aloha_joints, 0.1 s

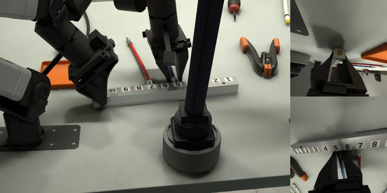R joints 61 30 90 66 95 53, 209 9 18, 2 -13 -99, -14 98 -13, 18. L joints 34 -45 160 38 61 -42, 164 165 17, 7 -62 -78, 99 12 0, 30. Camera -638 103 578, 82 -3 -58, -4 -100 -1
[0.587, -0.791, 2.791, 0.661, 1.073, -0.741, 0.40, 1.060, 0.532, 1.571, 1.147, 1.651, 0.927, 0.24]

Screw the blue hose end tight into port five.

[0.587, -0.791, 2.791, 0.661, 1.073, -0.741, 0.26, 0.933, 0.288, 1.918, 0.762, 1.411, 0.825, 0.34]
